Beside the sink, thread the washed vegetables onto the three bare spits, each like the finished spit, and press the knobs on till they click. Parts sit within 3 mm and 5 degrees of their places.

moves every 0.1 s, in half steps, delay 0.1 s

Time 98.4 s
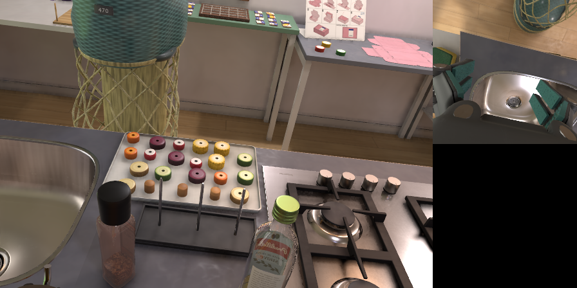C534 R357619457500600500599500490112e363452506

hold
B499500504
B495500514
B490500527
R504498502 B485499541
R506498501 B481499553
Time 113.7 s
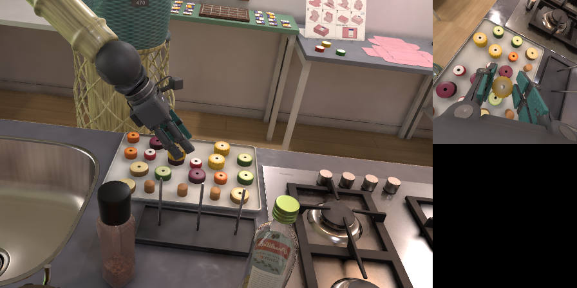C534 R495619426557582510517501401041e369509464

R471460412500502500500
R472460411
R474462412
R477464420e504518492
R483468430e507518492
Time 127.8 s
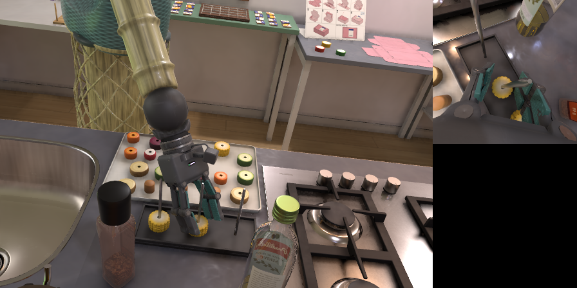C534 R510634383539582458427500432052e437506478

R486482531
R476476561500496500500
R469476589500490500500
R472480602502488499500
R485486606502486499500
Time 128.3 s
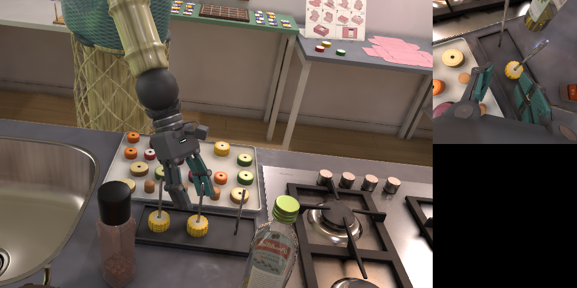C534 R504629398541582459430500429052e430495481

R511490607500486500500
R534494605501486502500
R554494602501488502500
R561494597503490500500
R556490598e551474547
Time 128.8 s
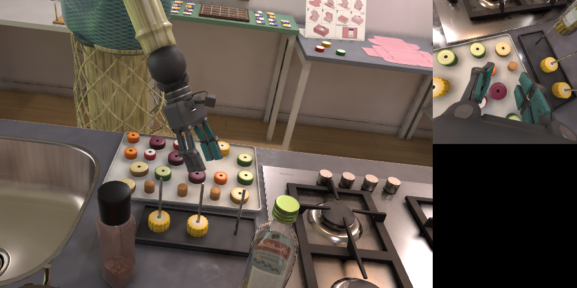C534 R511627426545582464439499421052e427484487

R549488598e555468556
R540486595e549470555
R531492587500500500500e539476548
R522508566
R513524543
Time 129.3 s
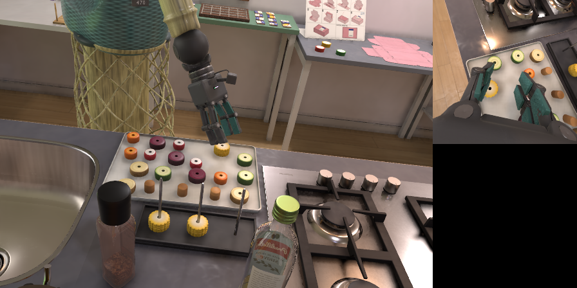C534 R522624451546582465440500420052e440476501

R507526522e506516488
R504520509e498516484
R500510503e497510490
Re499504496
hold
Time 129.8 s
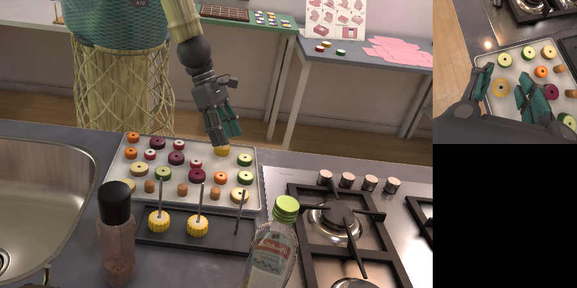C534 R524630455546582466440500420052e443479500

hold
R502508499
R502516499
R501522502
R501524502
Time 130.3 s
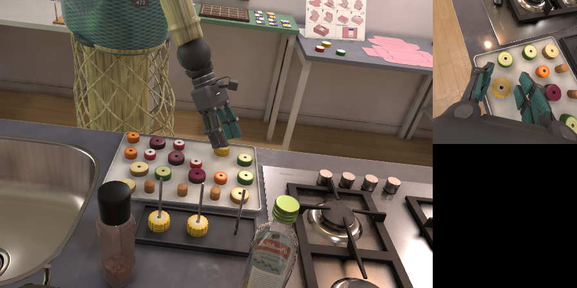C534 R524632455546582466440500420052e443480499

R500520500
R500514500
hold
hold
R500500500500500500488
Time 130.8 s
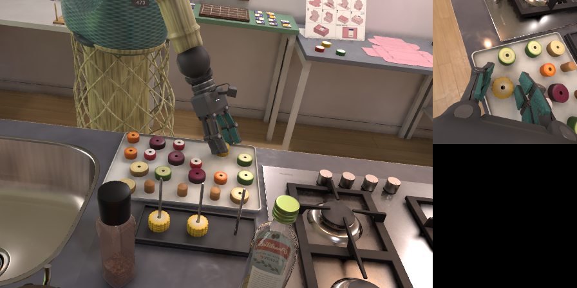C534 R524636455546582466440500420052e444484496

hold
hold
hold
hold
hold
R500488490
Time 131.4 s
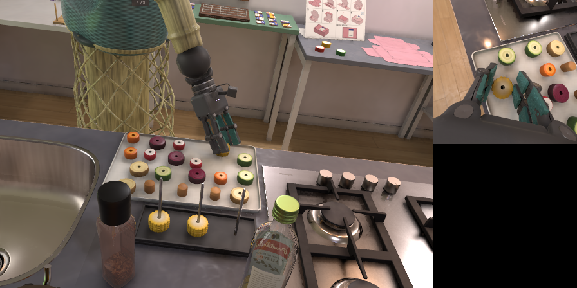C534 R524636455546582466440500420042e444484496

R499476476
R499464448500504500500
R498460424500508500500
R498456408500512500500
R498456404500514500500
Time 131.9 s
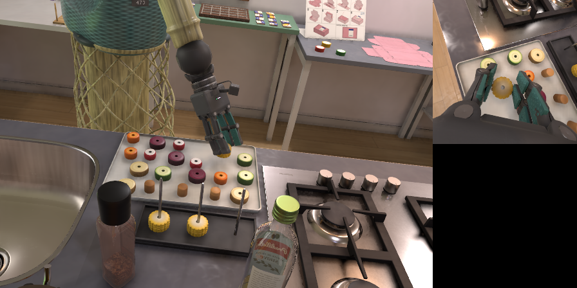C534 R524628442544582464437500423042e442481497

R500452404498514501500
R500448407498512501500
R501446409499512498500
R500448410499510498500
R500450407e508512497
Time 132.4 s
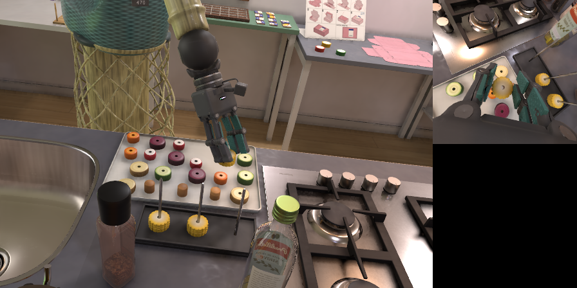C534 R524614416540582459428501430042e447480502

R501450409498502501500e500516487
R500454417
R499458426
R500468440
R499476456
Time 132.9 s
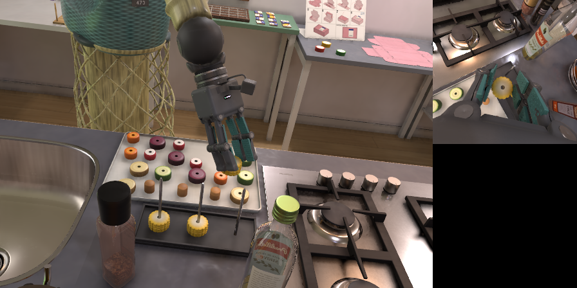C534 R524602393539582459427500431042e448484499

R500482470
R501488482
hold
R500500500
hold
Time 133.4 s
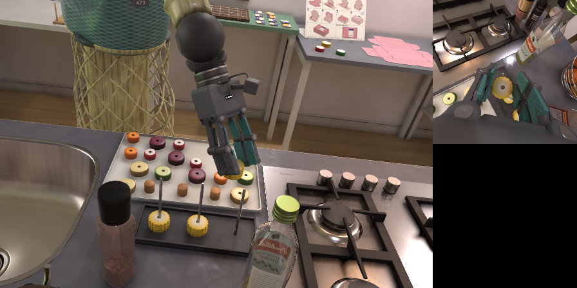C534 R524599387539582458427500432042e448487497

hold
R514498489
R528500477
R532506473
R525510476
R513510488
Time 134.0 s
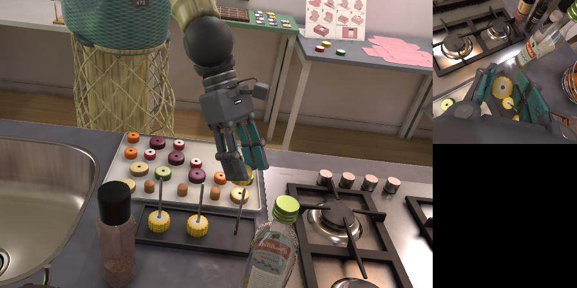C534 R527599384539582458427500432042e451492495

R506508495
R502514499
R500522500
R500536500
R500550500
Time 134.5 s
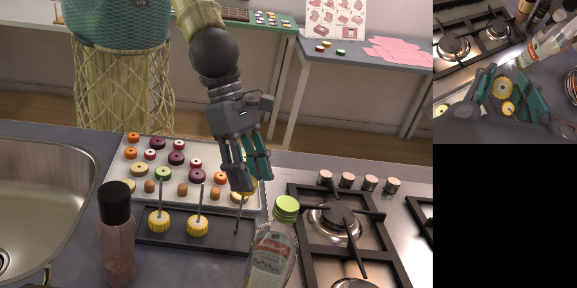C534 R530604381539582458427500432042e453497494

R501576502
R500596503
R500594503
R500572500
R500550503
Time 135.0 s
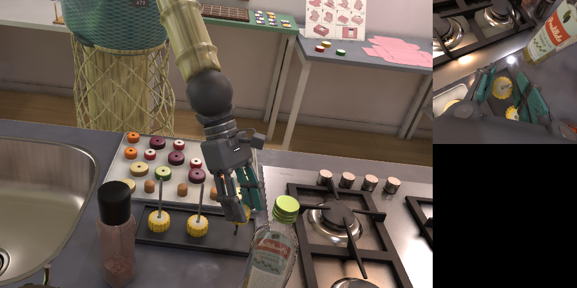C534 R530622381539582458427500432042e454509488

R500534503
R498520501
R498512501500500500510
R500504500
hold
